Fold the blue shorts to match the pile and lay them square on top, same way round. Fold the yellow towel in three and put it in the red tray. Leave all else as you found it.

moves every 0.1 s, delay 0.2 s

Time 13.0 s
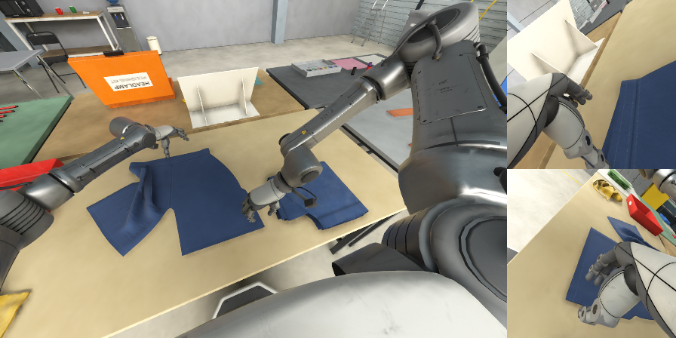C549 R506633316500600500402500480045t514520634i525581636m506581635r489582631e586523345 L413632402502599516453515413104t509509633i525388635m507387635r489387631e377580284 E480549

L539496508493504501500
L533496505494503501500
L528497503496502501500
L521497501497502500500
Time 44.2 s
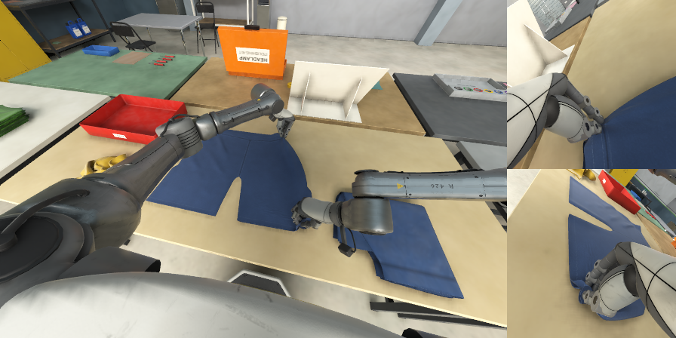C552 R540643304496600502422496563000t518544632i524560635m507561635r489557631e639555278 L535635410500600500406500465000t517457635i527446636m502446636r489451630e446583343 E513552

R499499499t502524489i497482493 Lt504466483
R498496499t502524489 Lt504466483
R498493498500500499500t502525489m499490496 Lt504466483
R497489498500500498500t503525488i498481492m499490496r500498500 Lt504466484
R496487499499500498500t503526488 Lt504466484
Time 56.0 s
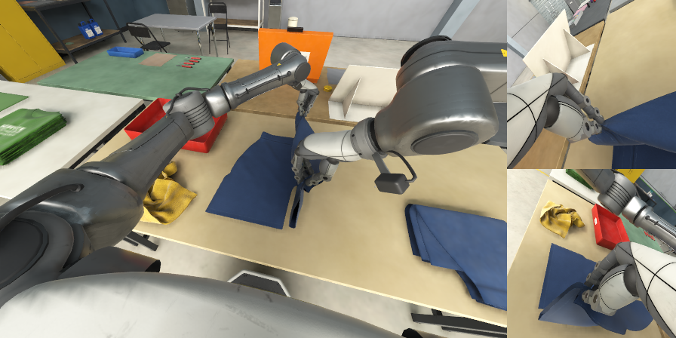C552 R529582307502600499422502562000t518544633i523561636m506559635r489554631e631517281 L550603407501600500407501464000t517457635i527446636m502446636r489451630e456567347 E513552

R481514502500501497500t503527487 L489506500499501498500t504466483
R480515502499500497500t503527487 L489507500500501498500t504466483
R481515502499500496500t503527487 L489508501500500498500t504466483
R481515502500500496500t503527487 L489508502500500498500t504466484
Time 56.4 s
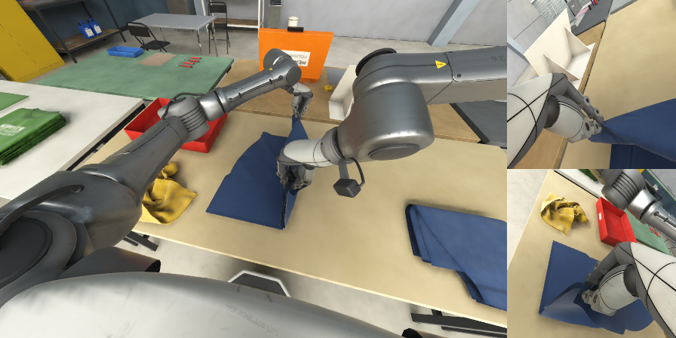C552 R522589309508600498423507563000t518544633i523560636m506559635r489554631e622518294 L546606407504600499407503464000t517457635i527446636m502446636r489451630e452570347 E513552

R481515502500500497500t503527487e473504521 L489508501500500498500t504466484
R481515502500500497500t503527487e473505520 L489508500500500498500t504466483
R482515503500500495500t503527487 L489508501499500498500t504466483
R482516503499500494500t503527487 L489509502499500497500t504466483
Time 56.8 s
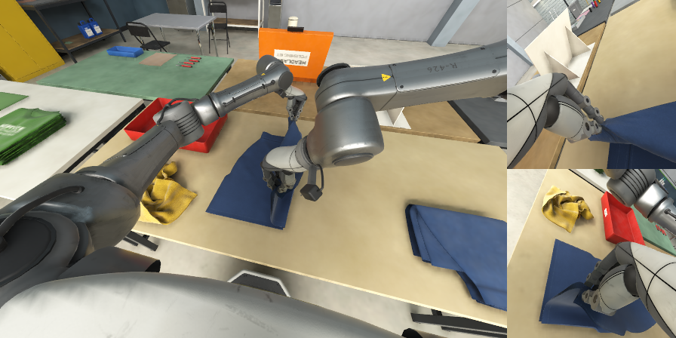C552 R514596310513599497423512563000t518544633i523560636m506559635r489554631e610520304 L542610408507600499407506465000t517457635i527446636m502446636r489451630e447573346 E513552

R481516502499500494500t503527487 L489508502499500497500t504466483
R481515502499500494500t503527487 L489508501500500497500t504466483
R481515502499500494500t503527487 L489508500500500497500t504466484
R482516502499500493500t503527487 L489509501499500496500t504466484
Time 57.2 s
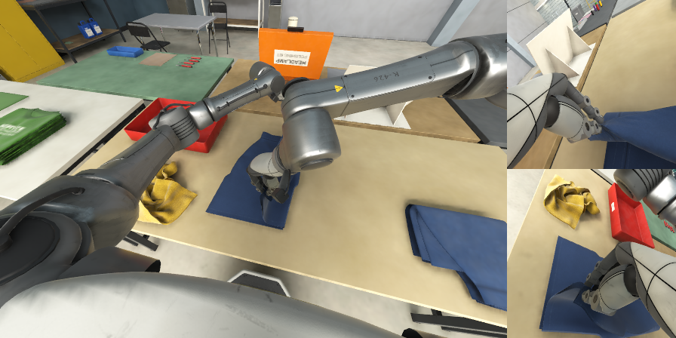C552 R507603312521598495424519563000t518544633i523560636m506559635r489554631e597522312 L538614409511599498407509465000t517457635i527446636m502446636r489451630e443577345 E513552

R482516502499500493500t503527487 L489509501499500496500t504466483e493505499
R482516502499500494500t503527487 L489509502500500497500t504466483
R482516502499500494500t503527487 L490509501500500497500t504466483
R482516502499500494500t503527487 L490509501499500497500t504466483
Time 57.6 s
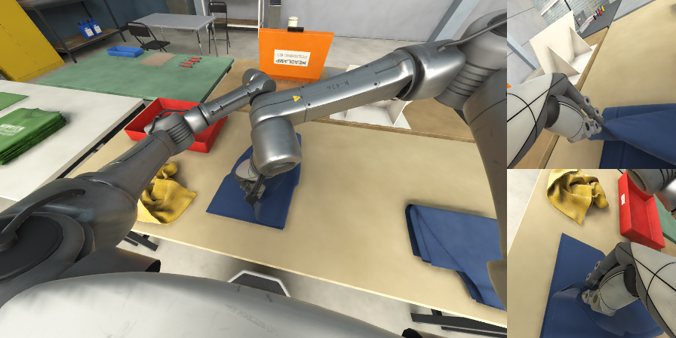C552 R499610313531595493427529562000t518544633i523560636m506559635r489554631e580526319 L533619410516599497408514465000t517457635i527446636m502446636r489451630e438580344 E513552

R482516502499500494500t503527487 L490509501499500497500t504466483
R482516502499500494500t503527487 L489509501500500497500t504466483
R482516502499500494500t503527487 L490510501500500497500t504466484
R483516502499500494500t503527487 L490509501499500497500t504466483
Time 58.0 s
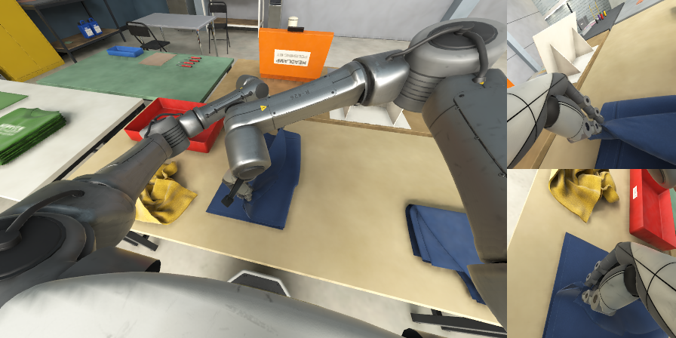C552 R493616315539592491430536561000t518544633i523560636m506559635r489554631e570529322 L530622411520598496408517465000t517457635i527446636m502446636r489451630e436583343 E513552

R487512501500500495500t503527487 L493507500499500498500t504467483
R494506500t503527487 L497503499t504467483
Rt503527487 Lt504466484
Rt503527487 Lt504466484
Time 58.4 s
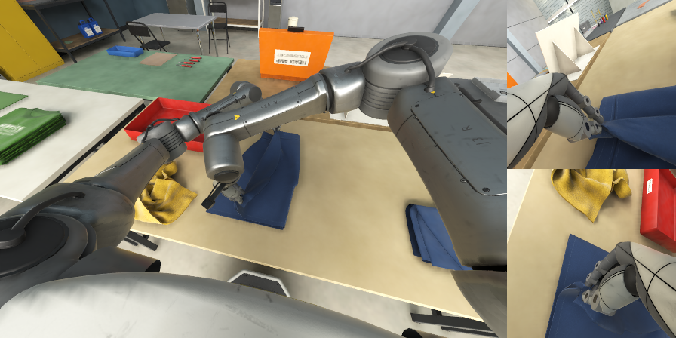C552 R486623316547588490433543561000t518544633i523560636m506559635r489554631e557533323 L526627412524597495409521464000t517457635i527446636m502446636r489451630e433586341 E513552

Rt503527487 Lt504466484
Rt503527487 Lt504466484
Rt503527487 Lt504467483
Rt503527487 Lt504467483
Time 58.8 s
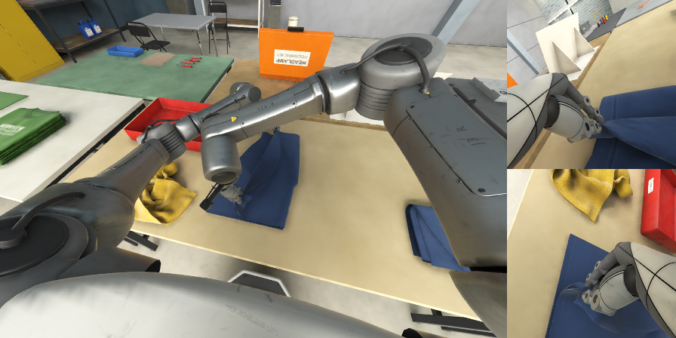C552 R486623316547588490433543561000t518544633i523560636m506559635r489554631e557533323 L526627412524597495409520465000t517457635i527446636m502446636r489451630e433586341 E513552

R499500499t503527487 L500499499500500499500t504467483
R495504500500500499500t503527487 L497502500500500498500t504466484
R491508500499500497500t503527487 L494505500500500497500t504466484
R488511500499500496500t503527487 L492506501500500497500t504466484
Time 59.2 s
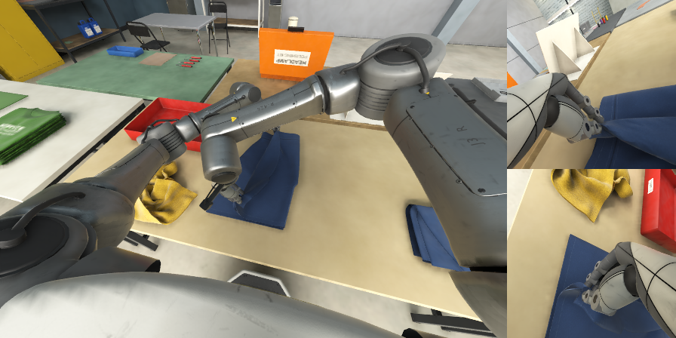C552 R485624316547588490433543561000t518544633i523560636m506559635r489554631e556534323 L525627412525597495409521465000t517457635i527446636m502446636r489451630e432586341 E513552

R487511501499500497500t503527487 L492506501499499497500t504466484
R488510501500500497500t503527487 L493506501499499497500t504467484
R488510501500500497500t503527487 L494506500499500496500t504467483
R488510501500499497500t503527487 L494505500500500496500t504467483
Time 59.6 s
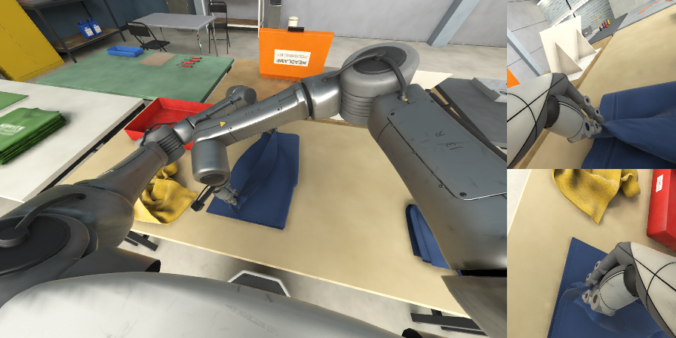C552 R481628317551585489435547560000t518544633i523560636m506559635r489554631e550537323 L523630413528596494410525464000t517457635i527446636m502446636r489451630e431588340 E513552

R488511501499499497500t503527487 L493506500500500497500t504467484
R488511501500500497500t503527487 L493506501500500497500t504467484
R488511501500500497500t503527487 L493506501499500496500t504467484
R488510501500500497500t503527487e487519498 L493506501499500496500t504467484
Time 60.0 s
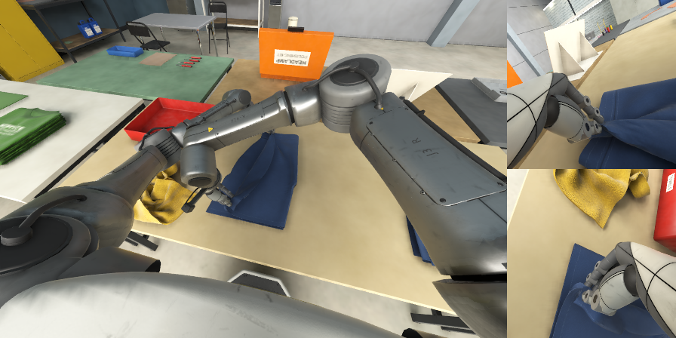C552 R476632318555583488437550559000t518544633i523560636m506559635r489554631e542540323 L520632414533594493411529464000t517457635i527446636m502446636r489451630e430591338 E513552

R489509500499500497500t503527487e492525498 L494505500499500497500t504467484
R494505499t503527487 L497503500t504467484
Rt503527487 Lt504467484
Rt503527487 Lt504467484
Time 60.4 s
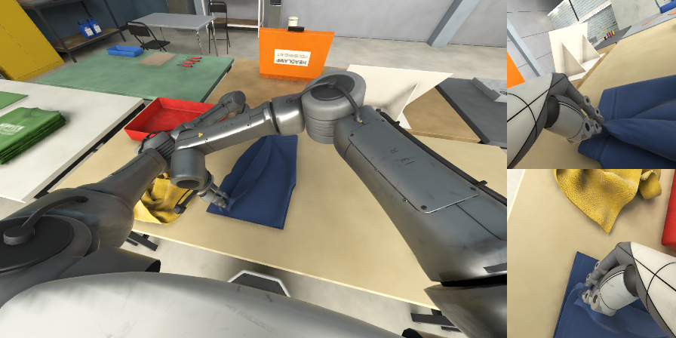C552 R472636318559580487440554559000t518544633i523560636m506559635r489554631e536547321 L517635414538592492413533463000t517457635i527446636m502446636r489451630e429593337 E513552

R500499499t503527487 Lt504467484
Rt503527487 Lt504467484
Rt503527487 Lt504467484
Rt502525489i499482493m500492496r500501501 Lt504470485i494516492m504511494r500496501
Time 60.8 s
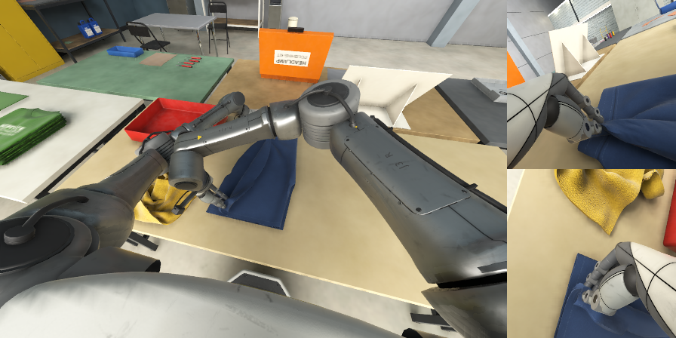C552 R471638319559579487440554559000t518544633i523560636m506559635r489554631e535549321 L517636415538592492413533463000t517457635i527446636m502446636r489451631e430593337 E513552

Rt500510495i501494496m500501498r500509501 Lt501486493i497503497m505497499r500489502
Rt498491501i501508500m500511500r500519501 Lt498508499i499488500m502488500r500481501
Rt497482502i500515500m500515500r500516500 Lt497517500i501484500m500484500r500480501
Rt496479502i500516500m500515500r500508499 Lt497519501i500482500m499486499r500487499
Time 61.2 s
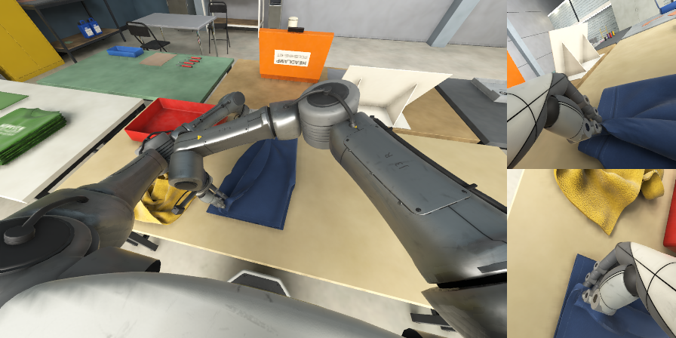C552 R471638319559579487440554559000t518545632i525560636m506560635r489556632e535549321 L517636415538592492413533463000t517457634i523442636m507445636r489447631e430593337 E513552

Rt498487501i500509500m500507500r500506499 Lt498513501i500488500m500488499r500491499
Rt499496500 Lt499504500i500496499m500494499
Ri500499500
Lt500499500i500501500
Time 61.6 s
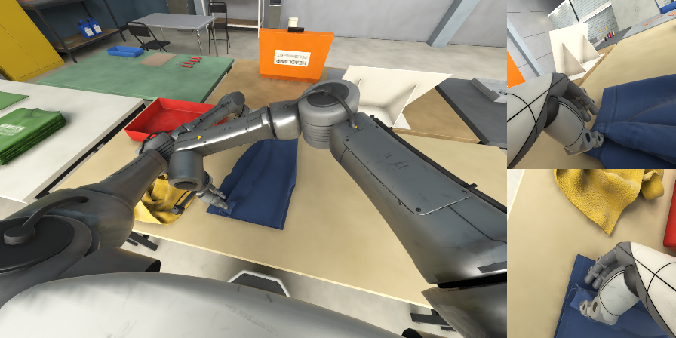C552 R471638319559579487440554559034t514526634i525576635m506576635r489572631e535549321 L517636415538592492413533463033t514475634i525424636m506426635r489427631e430593337 E513552

Lt500499500
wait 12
R502499499
hold
hold
hold
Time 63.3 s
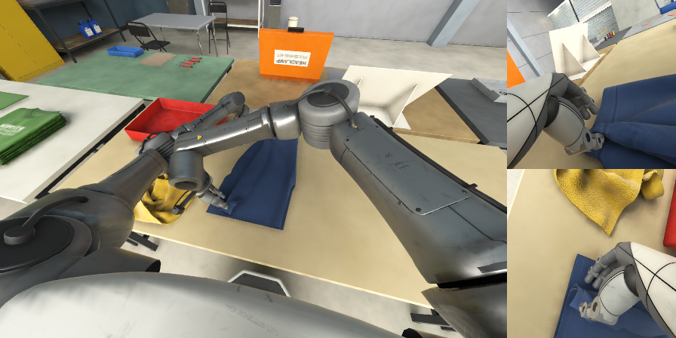C552 R471638319559579487440554559033t515526634i525575635m506575635r489575631e535549321 L517636415538592492413533463032t515474634i525425636m506425635r489425631e430593337 E513552

R502479499502500506500t499496500i500504500m500504500r500504500 L494482499501500504500t501497500i500504500m500502500r500502500
R504460501503501512500t499493500i500507500m500507500r500508500 L489467500502500508500t501495500i500506500m500506500r500506500
R509457503504502514500t499493500i500507500m500507500r500508500 L491466499503500509500t501495500i500506500m500509500
R513470504504504512500i500505500 L497479496502500507500t501496500i500506500m500504500
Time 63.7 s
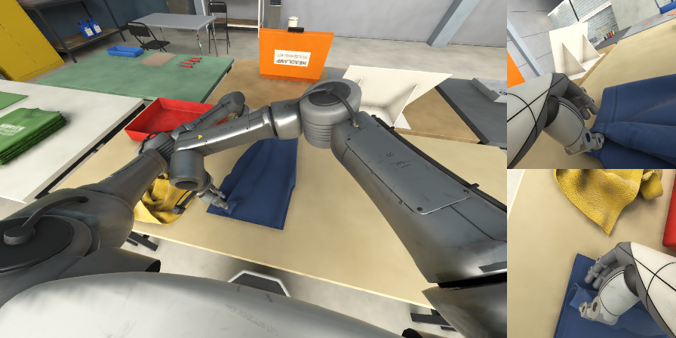C552 R471635318557581488439552559034t515526634i525575635m506576635r489576631e537547321 L516634415537593492412532463032t515473634i525426636m506425635r489425631e429592337 E513552

R521478507504506509500 L500487493501500506500t501496500m500504500r500504500
R530483510504507507500 L501490489500500505500i500503500m500502500r500504500
R540485511504508507500 L501491484500500504500t500501500m501500500
R547486512504508507500 L502491480501501503500t500494498i499505498m500502499e489497499
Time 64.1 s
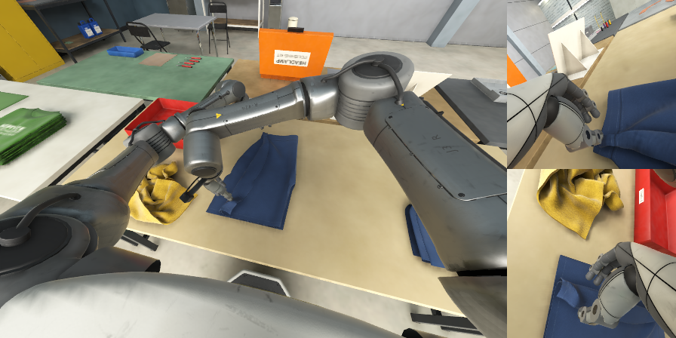C552 R477621322540591491434536566048t513519634i525583635m506583635r489584631e557537324 L513624414526597495409522464018t516467634i525434636m506433635r489432631e423585340 E513552

R552487514504508507500 L502492478501501504500t500499500i500501500m500501500
R554490515504508506500 L501493477501500504500t500497499i500501499m500501500
R555492516504507506500 L501496477501500504500t500492498i500504499m500501500
R553494516504507506500 L501497478500500503500t501484495i499509497m500504499
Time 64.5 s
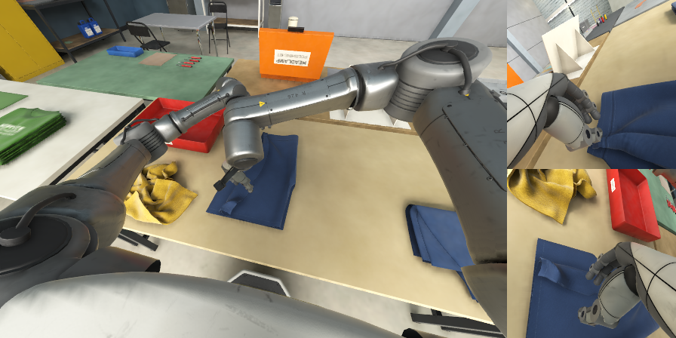C552 R493616327531595492438526574048t513519634i525583635m506583635r489584631e575533322 L513621407521598496408518465012t516464633i524437635m506435635r489434631e419584339 E513552

R549496517504508506500 L501498480500501504500t501485495m500504498
R545498517503508505500 L501499481501501504500t499507503i500494502m500499501
R543499518503508504500 L501499482501502503500
R541499519502509504500 L500500483500502503500
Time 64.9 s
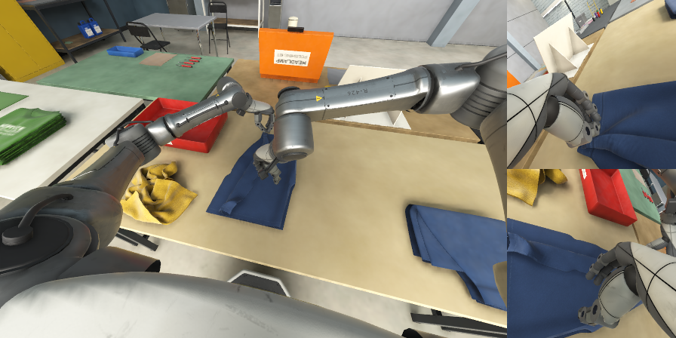C552 R516614335520598496446515583048t513519634i525583635m506583635r489584631e605532311 L513620398515599497407513465000t518453630i524442633m506438634r489434631e413585337 E513552

R540499520502509504500 L500500484500502503500
R539499521502509504500 L500501483501502503500t500501500
R539500522502509504500 L500502483501502503500
R539499522502508504500 L500503484501502503500
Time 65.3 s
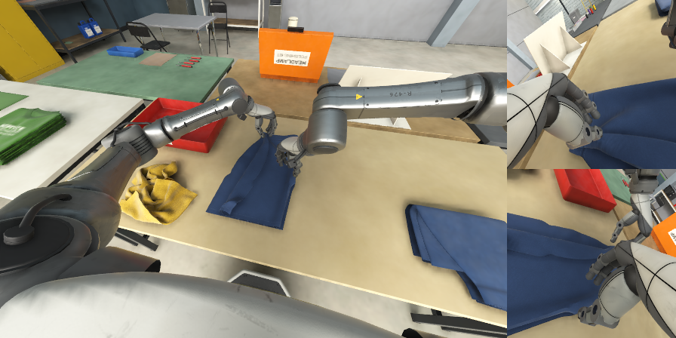C552 R531614342514599496454510588048t513519634i525583635m506583635r489584631e616533303 L513620392511599498406510467013t516464635i524435636m506435635r489434631e412585337 E513552

R539499524502508503500 L501504484500503503500
R538499525502509503500 L501505483500503504500
R537500525502509504500 L500505483501502504500
R538500526502509504500 L500506484501502503500
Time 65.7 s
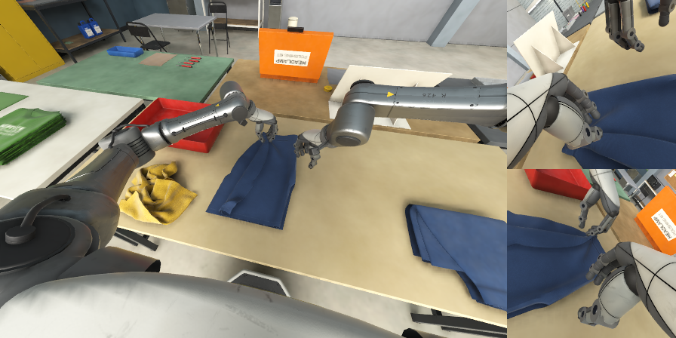C552 R549614354507600497466505594048t513519634i525583635m506583635r489584631e628535292 L513622385506600499404506471013t516464634i524435636m506435636r489434631e410586336 E513552

R537499526502509504500 L499507484501502503500
R534499525502508504500 L500508485500502503500
R522499516502505502500 L500505490
R508500506
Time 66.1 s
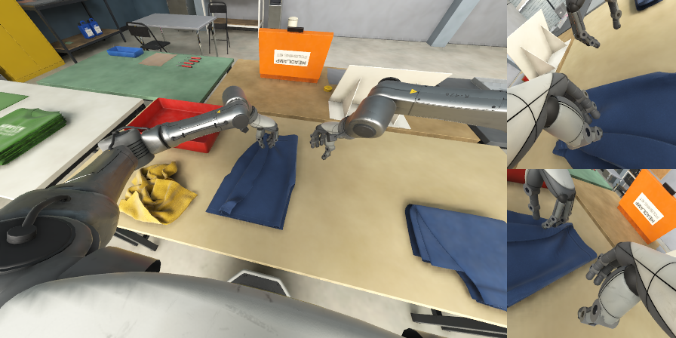C552 R562614363502600499477502597048t513519634i525583635m506583635r489584631e632536287 L512625380502600500404502473013t516464634i524435636m506435636r489434631e409587335 E513552

R500499500
hold
hold
hold
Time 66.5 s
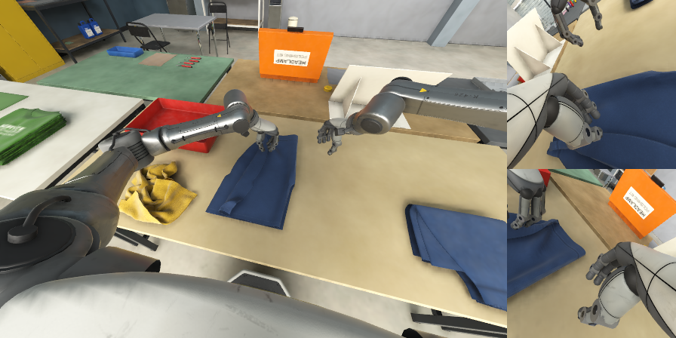C552 R568614368500600500481500598048t513519634i525583635m506583635r489584631e634537286 L512626377500600500403500474013t516464634i524435636m506435636r489434631e409588334 E513552

R499499499
R498499499 L499499499
hold
hold
hold
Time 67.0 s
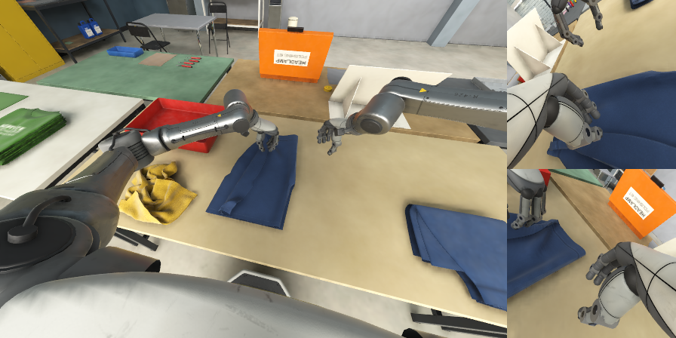C552 R568614368500600500481500598048t513519634i525583635m506583635r489584631e633537286 L512626377500600500403500474013t516464634i524435636m506435636r489434631e409587335 E513552

L502501493500502500500
L504503487500504500500
L504505484501505500500
L504505484501504500500
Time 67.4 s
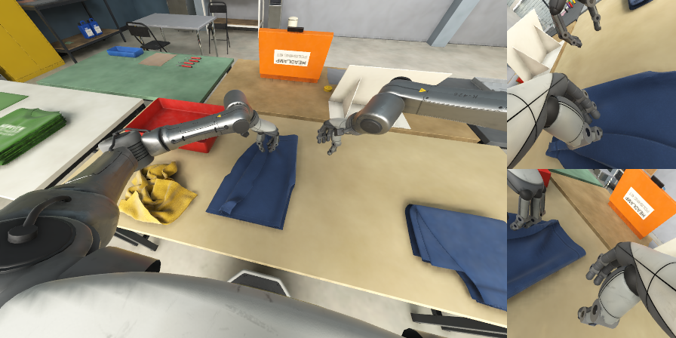C552 R568614368500600500481500598048t513519634i525583635m506583635r489584631e633537286 L513627376500600500403500476013t516464634i524435636m506435636r489434631e409588334 E513552

L503506484500504500500
L503507485499504500500
L502507486500505500500
R499499499 L502507487500505500500
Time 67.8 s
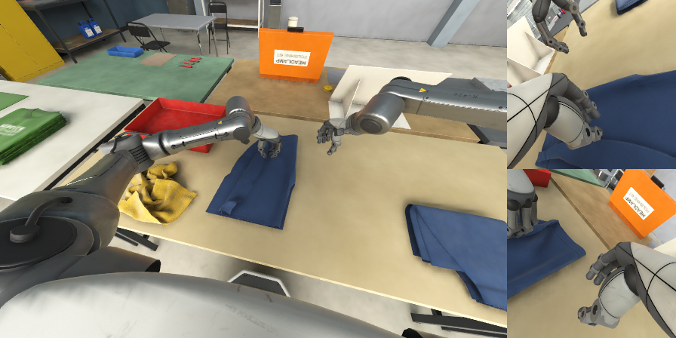C552 R568614368500600500481500598048t513519634i525583635m506583635r489584631e633537286 L514629370500600501402500482013t516464634i524435636m506435636r489434631e409590333 E513552

L500508487500505500500
L500509487500504500500
L498511488500504500500
L498513488500505500500
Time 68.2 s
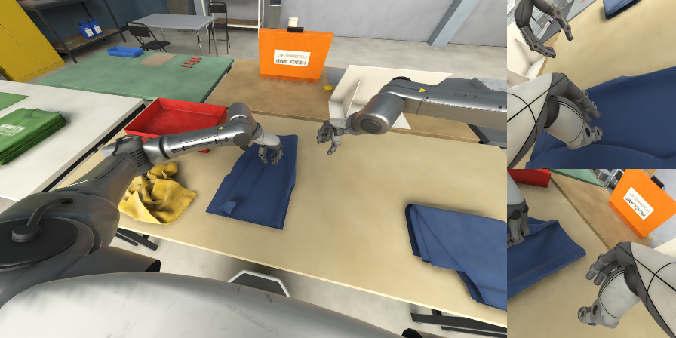C552 R567614368500600500481500598048t513519634i525583635m506583635r489584631e633537286 L515633365500600501401500489013t516464634i524435636m506435636r489434631e409591332 E513552

L498513488500505500500
L499513489500505500500
L498509493500504500500
L497505496500503500500
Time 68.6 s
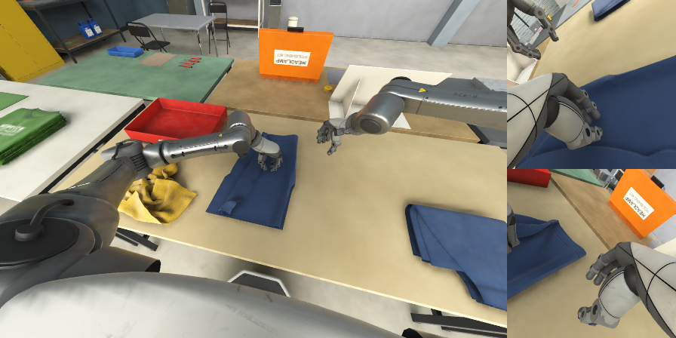C552 R567614368500600500481500598048t513519634i525583635m506583635r489584631e633537286 L515638360500600501400500496013t516464634i524435636m506435636r489434631e408594331 E513552

L492502500500502500500
L488501503
L484500506
L482499506
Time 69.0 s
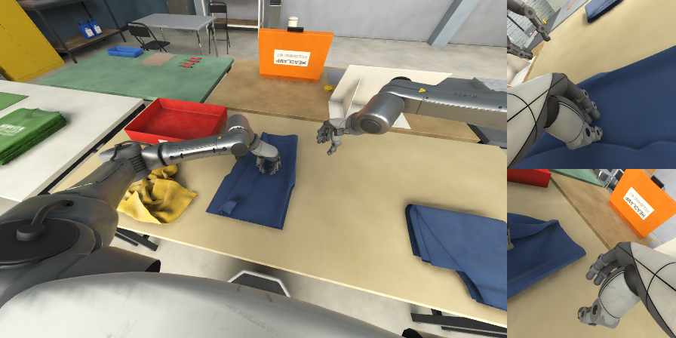C552 R567614368500600500481500598048t513519634i525583635m506583635r489584631e633537286 L512641359500600501400500500013t516464634i524435636m506435636r489434631e406595330 E513552

L483499506
L485499505
L486499505
L485499505
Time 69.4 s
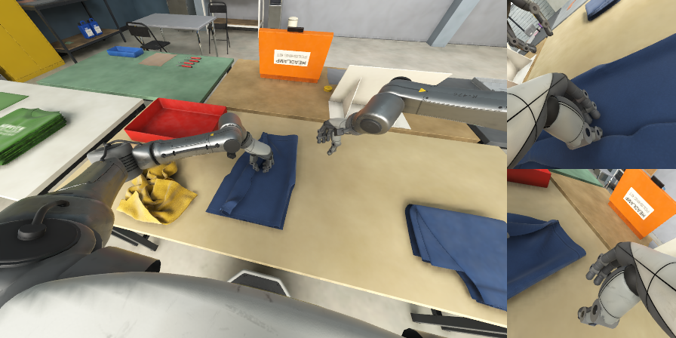C552 R568614368500600500481500598048t513519634i525583635m506583635r489584631e634537286 L505641362500600501400500500013t516464634i524435636m506435636r489434631e400592328 E513552

L485499505
L486499505
L486499505
L485498505
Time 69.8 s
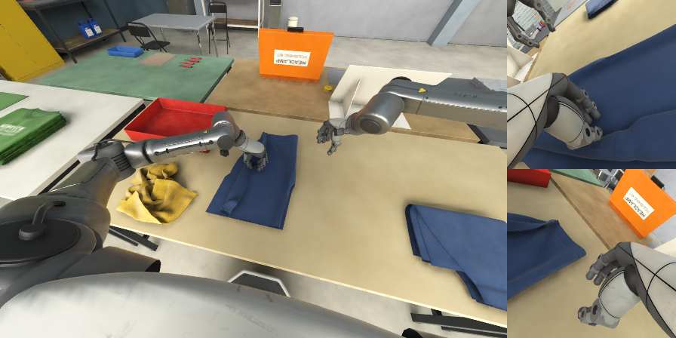C552 R568614368500600500481500598048t513519634i525583635m506583635r489584631e634537286 L499641365500600501400500500013t516464634i524435636m506435636r489434631e396590327 E513552

L485498505
L485499505
L486499504
L486499504
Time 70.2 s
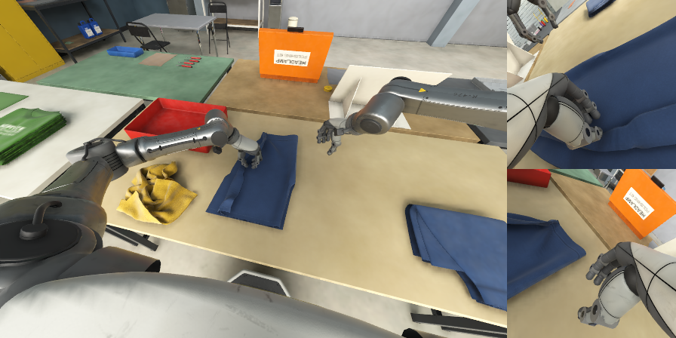C552 R568614368500600500481500598048t513519634i525583635m506583635r489584631e634537286 L494640367500600501400500500013t516464634i524435636m506435636r489434631e393589326 E513552

L486498505
L486498505
L486498505
L485499505
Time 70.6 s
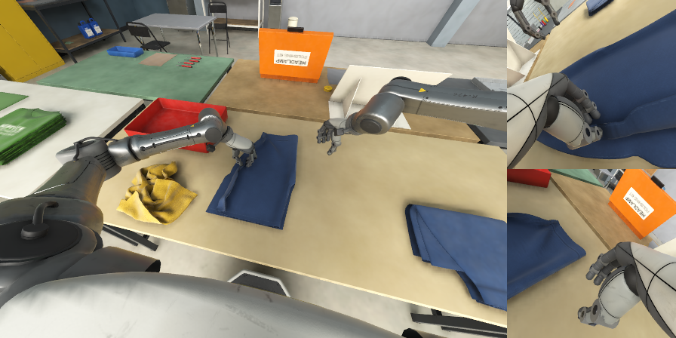C552 R568614368500600500481500598048t513519634i525583635m506583635r489584631e634537286 L488640369500600501400500500013t516464634i524435636m506435636r489434631e390587324 E513552

L486498505
L486498504
L486497504
L485497504
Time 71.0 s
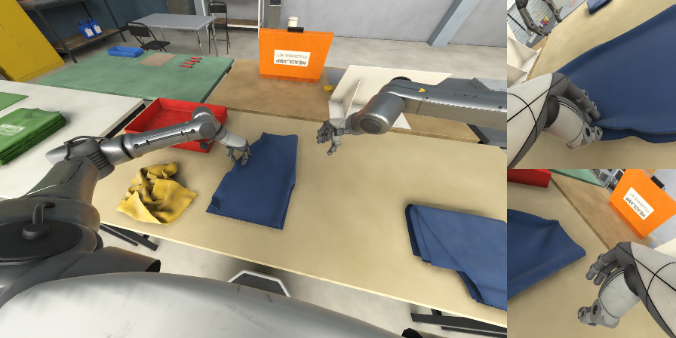C552 R568614368500600500481500598048t513519634i525583635m506583635r489584631e634537286 L483640372500600501400500500013t516464634i524435636m506435636r489434631e387585323 E513552

L486497505
L486497505
L486497505
L486497504
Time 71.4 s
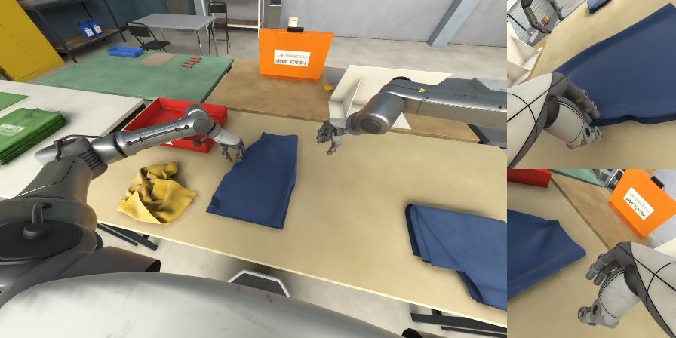C552 R568614368500600500481500598048t513519634i525583635m506583635r489584631e634537286 L476639374500600501400500500013t516464634i524435636m506435636r489434631e383582321 E513552

L491498502
hold
hold
hold
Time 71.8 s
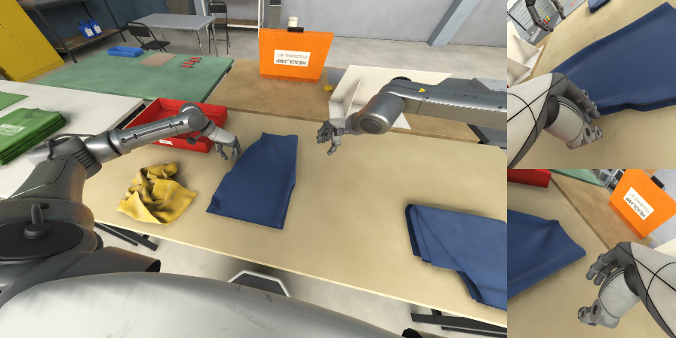C552 R568614368500600500481500598048t513519634i525583635m506583635r489584631e634537286 L472638375500600500400500500013t516464634i524435636m506435636r489434631e382581320 E513552

R497502510t500498500i500501500m500501500r500501500 L508488510500493500500t500503500i500497500m500497500r500497500
R493505522 L516477521500486500500t499507500i500494500m500493500r500493500e513494514
R491507528 L521473527500482500500t498509500i500490500m500490500r500490500e518491519
R491507527 L523478527500482500500t498511500i500489500m500489500r500489500e521496518
R490506526 L525483526500483500500t498511500i500489500m500489500r500489500
